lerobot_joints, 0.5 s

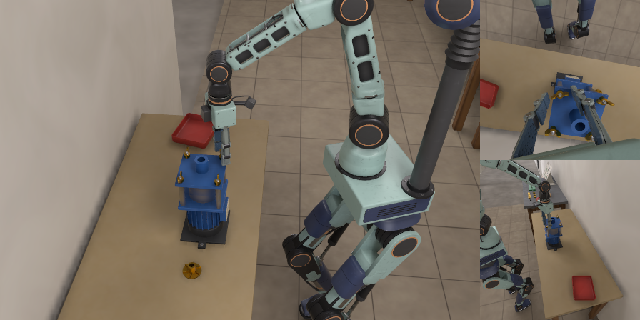R joints 26 11 12 114 -3 56 163, 423 -103 271, 0 0 -100, -8 100 0, 53. Torso joints 357. Base. Camera 649 969 1212, -19 -72 -66, -97 25 0
{"j1.pos": 25.9, "j2.pos": 10.7, "j3.pos": 12.3, "j4.pos": 113.8, "j5.pos": -2.5, "j6.pos": 55.9, "j7.pos": 162.9, "grip.pos": 38, "t1.pos": 357.4, "forward.pos": 0.0, "left.pos": 0.0, "turn_left.pos": 0.0}

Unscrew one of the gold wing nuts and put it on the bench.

{"j1.pos": 25.6, "j2.pos": 10.7, "j3.pos": 12.4, "j4.pos": 113.9, "j5.pos": -3.1, "j6.pos": 56.0, "j7.pos": 163.6, "grip.pos": 21, "t1.pos": 357.4, "forward.pos": 0.0, "left.pos": 0.2, "turn_left.pos": 0.0}
